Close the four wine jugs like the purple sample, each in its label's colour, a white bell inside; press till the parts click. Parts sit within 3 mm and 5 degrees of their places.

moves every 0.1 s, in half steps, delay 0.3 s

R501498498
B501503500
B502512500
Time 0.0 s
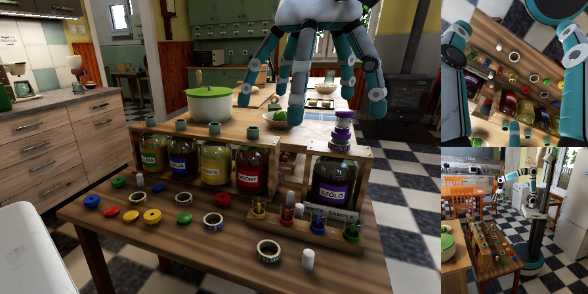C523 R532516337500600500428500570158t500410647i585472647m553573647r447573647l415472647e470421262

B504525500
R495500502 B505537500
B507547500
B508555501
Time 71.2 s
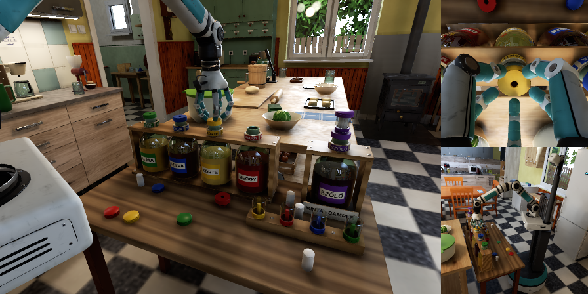C523 R494551448500600500479500598047t500468644i529491645m518525645r481526646l469490645e451447365

R468534412m501502500
R473554423m501501500r500501500
R479568432
R489580445
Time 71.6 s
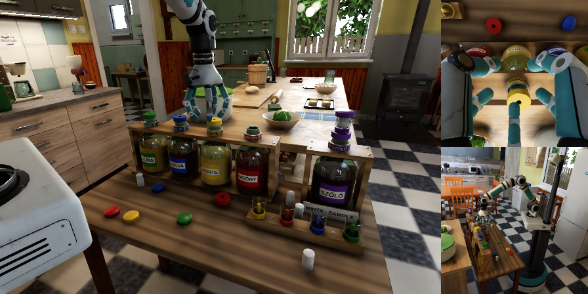C523 R489547431500600500479500598067t500458646i539487646m524533646r475533647l461487646e446435352

R499588458
R509594469
R520594478
R533590488
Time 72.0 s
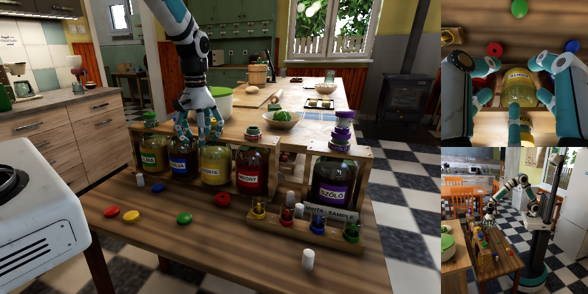C523 R484562417500600500479500598068t500458646i540487646m525534646r475534647l460487647e445433349

R543586497
R548576501
R548560506
R539542506
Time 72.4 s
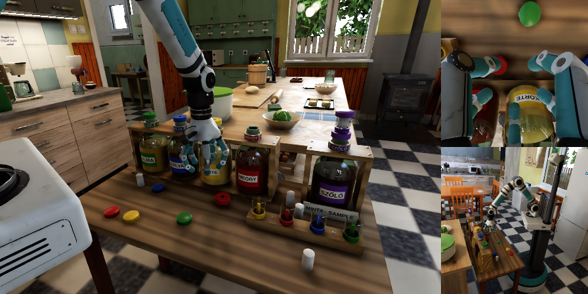C523 R488583412500600500479500598068t500458646i540487646m525534646r475534647l460487647e453442357

R526528505
R513512501
R505502498
R501498498
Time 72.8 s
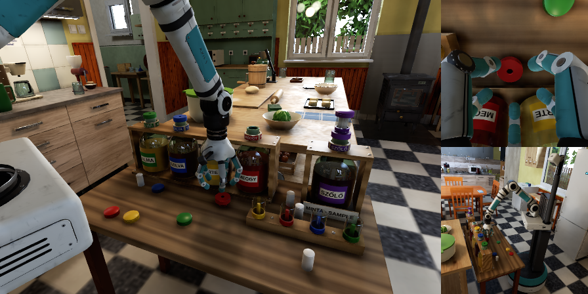C523 R498597413500600500479500598068t500458646i540487646m525534646r475534647l460487647e462452364

hold
hold
hold
R499520497t500502501i497501500m498497500r502497500l504501500
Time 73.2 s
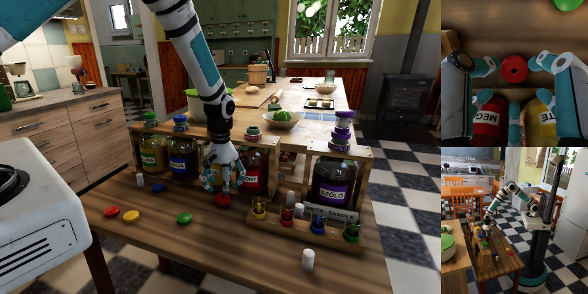C523 R500599414500600500479500598068t500458646i540487646m525534646r475534647l460487647e464454365

R499542497t500504501i496501500m497496500r503496500l505501500
R501552498t500504500i496501500r503496500l505501500
R501546498t500506500i496501500m497496500r503496500l505502500
R499532497t500506500i496501500m497496500r503496500l505502500
R499518497t500505500i496501500m497496500r503496500l505502500
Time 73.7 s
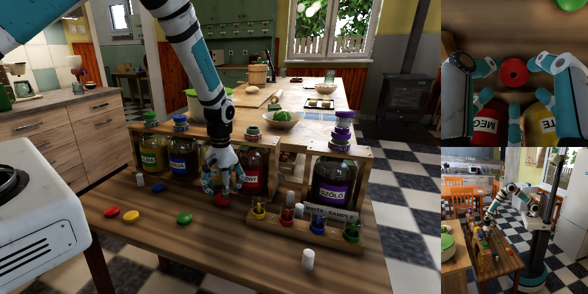C523 R500604414500600500479500598064t500460647i538488646m523532646r477532647l462488647e465457367

Rt500505500i496501500m497496500r503496500l505502500
Rt500505500i496501500m497496500r503496500l505502500
R501498498t500501500i496501500m497496500r503496500l505502500
Ri496502500m500500499r500499499l501500499
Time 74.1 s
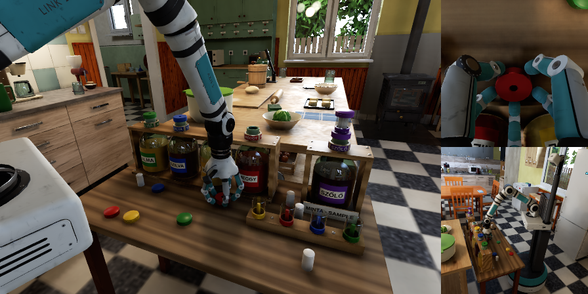C523 R500611414500600500479500598052t500467647i533489646m520528647r480528647l468490647e467463370

Rt500518492i478507490m486481489r514480488l523507488
Rt500534480i460513471m474465470r525465470l542513469
R499494497t500542468i450516452m468457452r531456451l551516450
R500478496t500541469i451517453m468458453r530457453l550515452
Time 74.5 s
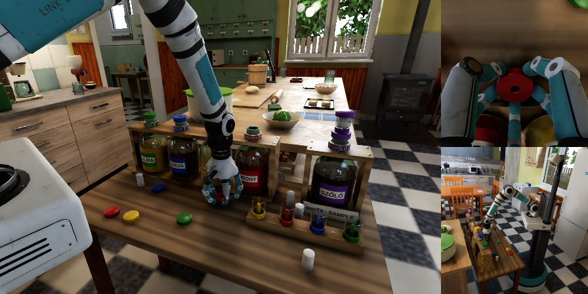C523 R500612414500600500479500598048t500468647i531490647m519526647r482526647l470491648e467463370

R500458496i452517455l550514454
R500436491t500539471l549513455
R498416488r528456454
R499400487
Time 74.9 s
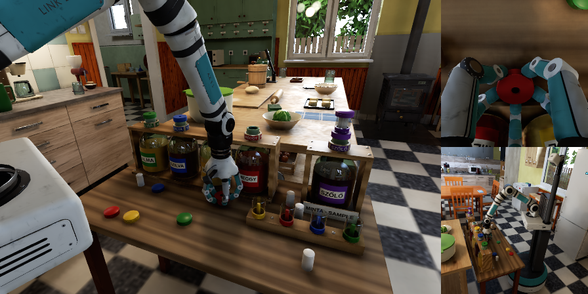C523 R500610414500600500479500598042t500472645i528490645m519524645r484525645l473493645e467462369

R503392488
R511390494
R518390499
R526392509l550512455
